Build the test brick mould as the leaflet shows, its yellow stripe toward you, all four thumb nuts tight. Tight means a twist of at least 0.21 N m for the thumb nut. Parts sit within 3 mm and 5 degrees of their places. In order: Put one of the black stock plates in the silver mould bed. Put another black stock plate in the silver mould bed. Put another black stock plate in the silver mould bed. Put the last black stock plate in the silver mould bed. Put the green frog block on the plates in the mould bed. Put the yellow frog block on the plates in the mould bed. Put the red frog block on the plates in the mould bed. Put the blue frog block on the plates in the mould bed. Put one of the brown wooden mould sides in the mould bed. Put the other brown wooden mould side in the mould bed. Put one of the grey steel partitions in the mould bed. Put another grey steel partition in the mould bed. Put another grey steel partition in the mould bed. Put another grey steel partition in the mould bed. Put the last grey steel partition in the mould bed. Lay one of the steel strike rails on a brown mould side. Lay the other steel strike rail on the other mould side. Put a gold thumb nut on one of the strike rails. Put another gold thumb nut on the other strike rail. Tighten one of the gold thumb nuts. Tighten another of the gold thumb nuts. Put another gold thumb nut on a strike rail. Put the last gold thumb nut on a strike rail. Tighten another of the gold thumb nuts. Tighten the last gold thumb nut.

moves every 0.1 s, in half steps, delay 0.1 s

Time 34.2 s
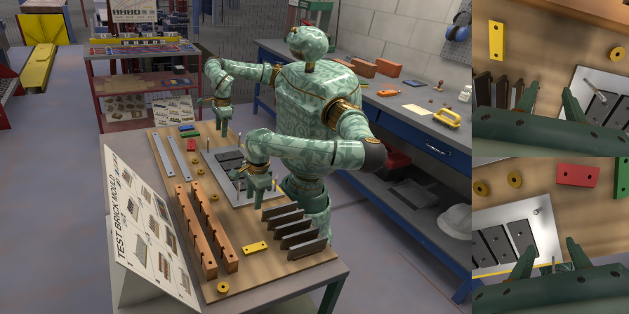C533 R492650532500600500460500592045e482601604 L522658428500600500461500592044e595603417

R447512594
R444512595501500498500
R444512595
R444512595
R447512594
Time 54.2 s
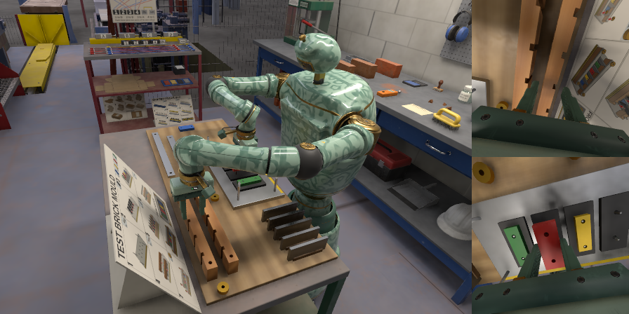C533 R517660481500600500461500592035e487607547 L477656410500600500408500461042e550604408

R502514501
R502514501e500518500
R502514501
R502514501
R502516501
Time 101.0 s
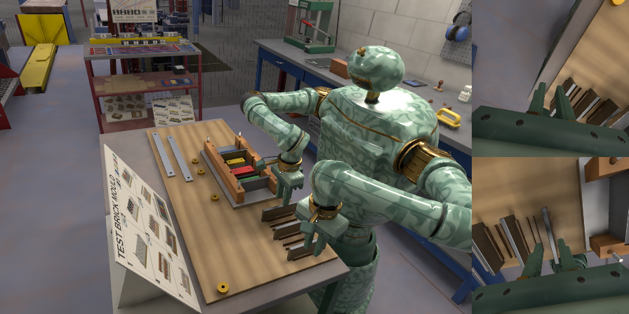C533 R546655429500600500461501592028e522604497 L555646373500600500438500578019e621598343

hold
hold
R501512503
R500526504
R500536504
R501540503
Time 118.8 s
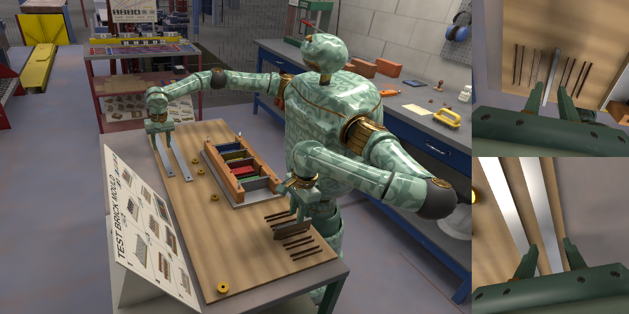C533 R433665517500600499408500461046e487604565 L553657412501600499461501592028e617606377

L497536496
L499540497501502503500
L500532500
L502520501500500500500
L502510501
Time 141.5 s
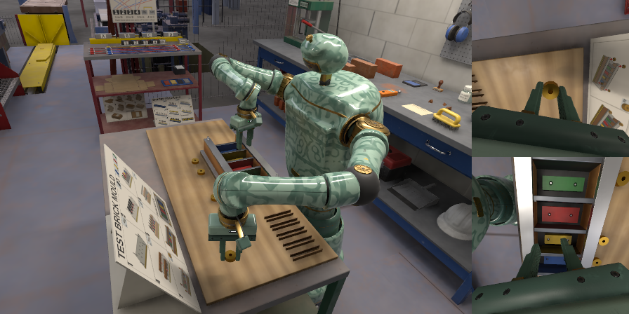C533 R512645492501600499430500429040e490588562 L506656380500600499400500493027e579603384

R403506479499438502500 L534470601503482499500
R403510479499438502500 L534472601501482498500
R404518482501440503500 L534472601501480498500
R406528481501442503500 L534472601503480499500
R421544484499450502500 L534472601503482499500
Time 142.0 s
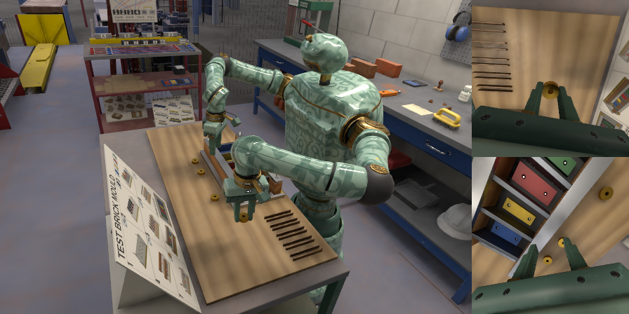C533 R486649486501600500479500402047e490589558 L515648407500600499403499475027e583601383

R443562488499462502500 L532470600501482498500
R465566493499476502500 L531470601501480498500
R488554498 L534472601501480498500
R500534500 L535474602503482499500
R502514501 L534476601503482499500
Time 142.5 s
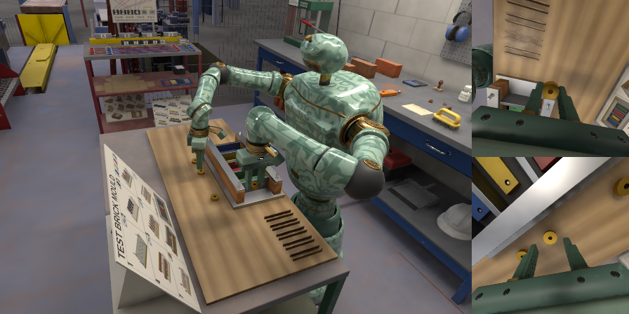C533 R477663484501600499498499400047e489597555 L523641434500600499409500458027e577599386

L529490592501482498500
L522514570500486500500
L516530544502492501500
L508532520
L503522506
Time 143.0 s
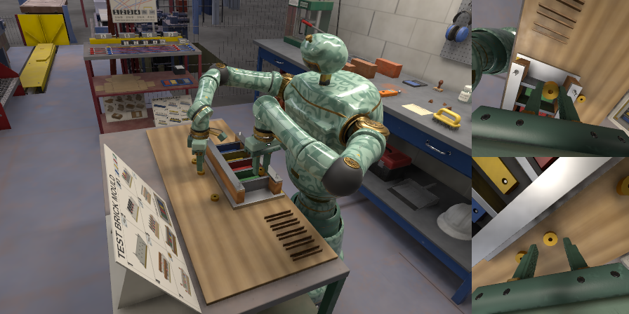C533 R477663484500600499498499400047e489597555 L528644449500600500414500449027e568603390

hold
L502502501
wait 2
L500498500
R502500501
R502510501500498500500
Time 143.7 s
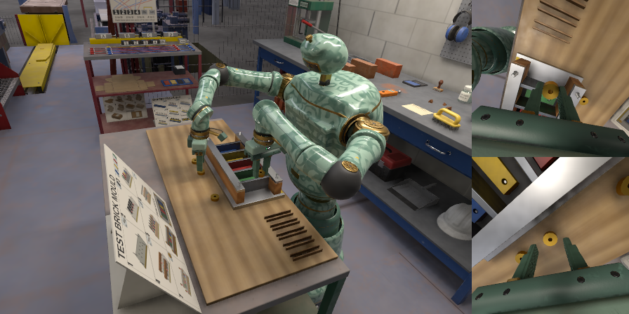C533 R477663484500600499498499400047e489597555 L528646449500600500414500449027e568604390

R502522501500496500500
R500530500
R500532500500498500500
R502526501
R502518501
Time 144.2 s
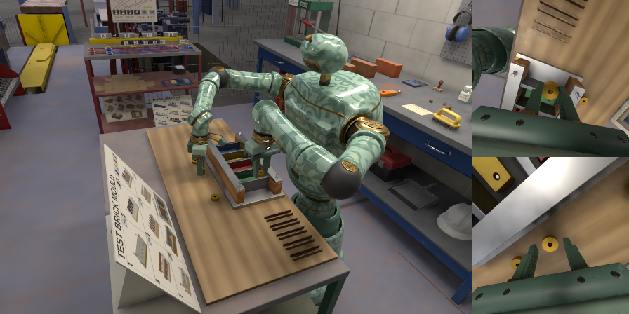C533 R477670484501600499500499400047e488601555 L528646449500600500414500449027e568604390

R502508501
hold
hold
R500498500500500500473
hold
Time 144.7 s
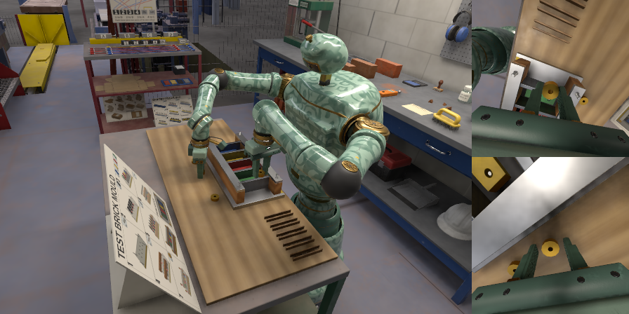C533 R477672484501600499500499400041e488602554 L528646449500600500414500449027e568604390

hold
R502500501
R502496501
R502482501
R497462505500500500490
R487438520
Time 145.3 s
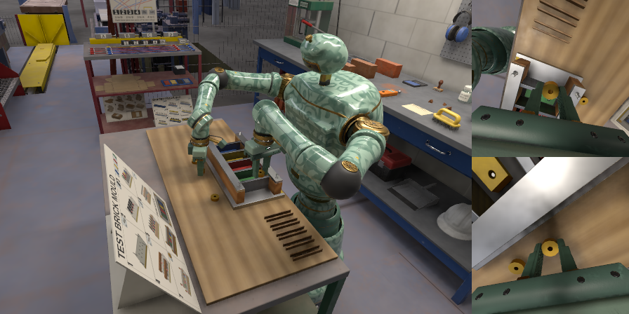C533 R477668484501600499500499400027e488600555 L528646449500600500414500449027e568604390

R476424537
R468422553
R461428563
R458434564
R460444560
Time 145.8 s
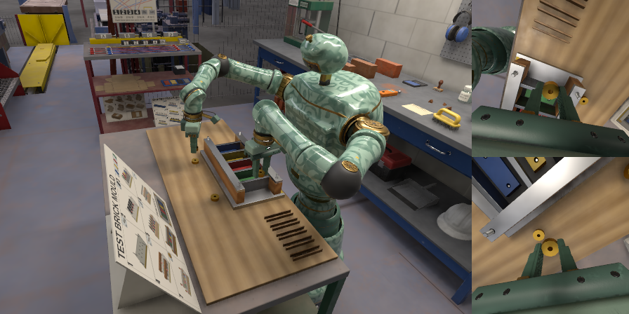C533 R467649498500600499501499400027e490589568 L528646450500600500414500449027e568604390

R471470548
R481496533
R490506515
R498502504
R502498501
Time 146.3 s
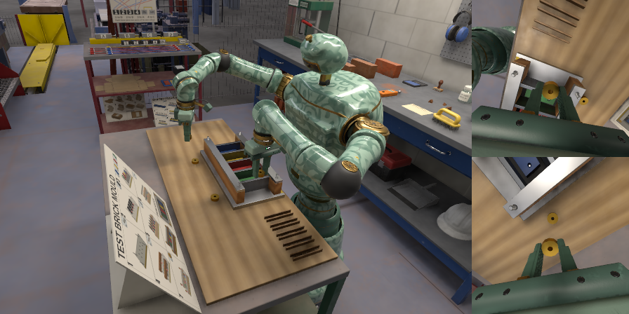C533 R462646506501600499501499400027e490587573 L528646449500600500414500449027e568604390

hold
B499500500
B491497500
B477492500
B464488499
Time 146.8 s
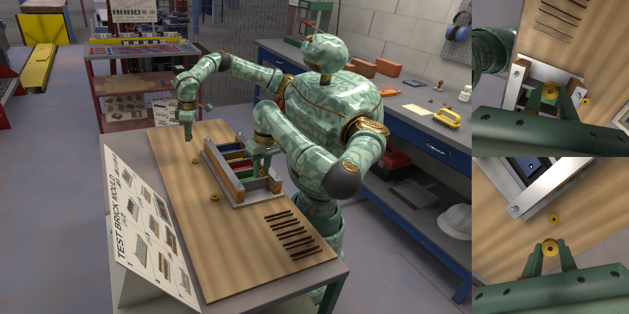C533 R465647508501600500501500400027e494587576 L531646452501600500414501449027e572604394

B460486500
B466487501
B478492500
hold
hold
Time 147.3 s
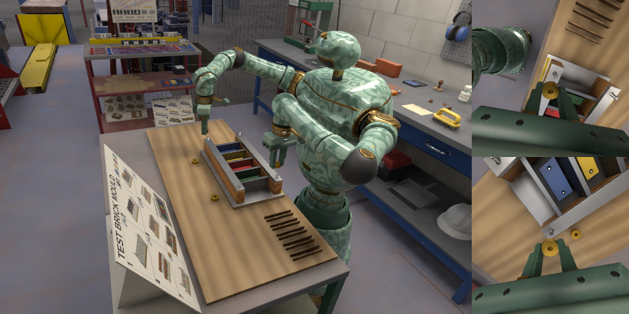C533 R478646520500600499501499400027e506587586 L544646463500600500414500449027e583604404

hold
hold
R513498500 L507498490
R522502496 L507502477
R521504495 L507506479
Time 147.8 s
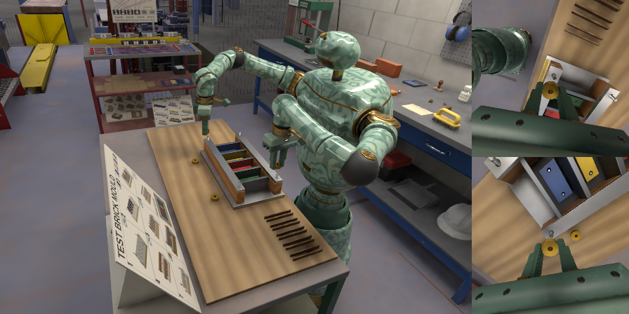C533 R480646519500600499501499400027e506587587 L544646461500600500414500449027e586605402

R513506497 L505510489
R506510501 L504512497
R502514501 L502514501
R502514501 L502514501
R502514501 L502514501
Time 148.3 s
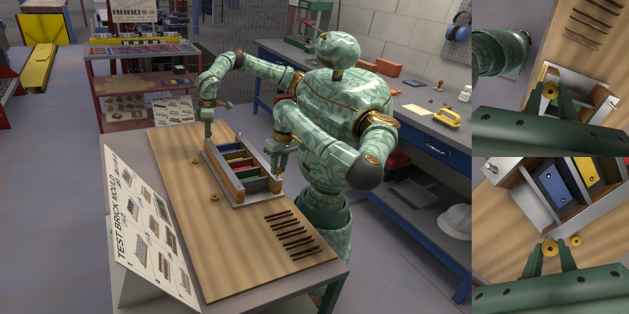C533 R481649518500600499500499400027e505589587 L545650459500600500414500449027e587607401

R502516501 L502516501
R502516501 L502524501
hold
hold
R504502502
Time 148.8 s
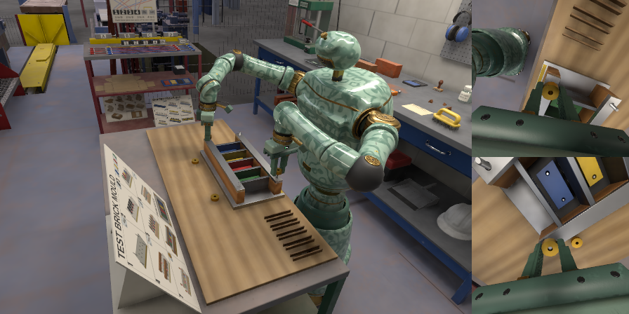C533 R481652518500600499501499400027e505590587 L545650459499600500414499449027e587607401

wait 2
L503506499
L502494501
L500482500
L500474500
L502482501
L502492501
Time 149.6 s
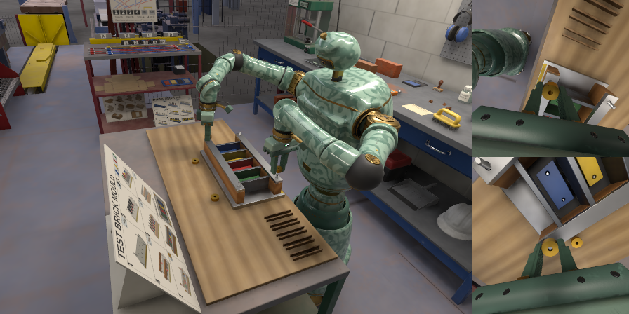C533 R481652518500600499501499400027e505590587 L545647459500600500414500449027e587605401

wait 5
L502500501
hold
hold
hold
L500498500
L497498501
hold
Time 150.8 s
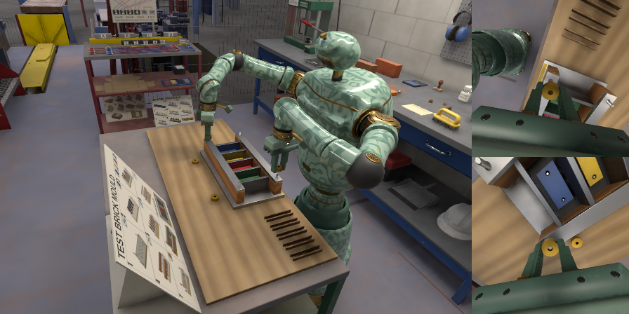C533 R481652518500600499501499400027e505590587 L544647459500600500414500449027e587605401

hold
hold
L502506501
L502512501
L502514501
L502514501
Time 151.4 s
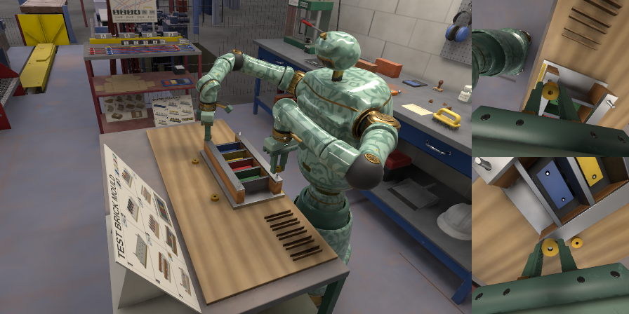C533 R481652518500600499501499400027e505590587 L544649459500600500414500449027e587606401

L502516501
L500514500
L500514500
L502514501
hold
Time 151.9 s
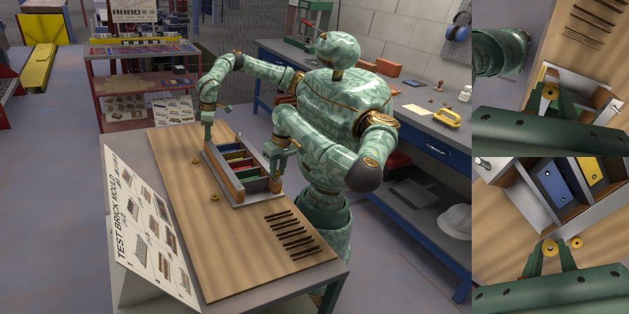C533 R481652518500600499501499400027e505590587 L544653459500600500414500449027e587609401

hold
R504502502501544498500 L499502502500544500500
R504502502501586498500 L499502502500588500500
R504502502501604498500 L499502502500606500500
R504502502499604497500 L499502502500606500500
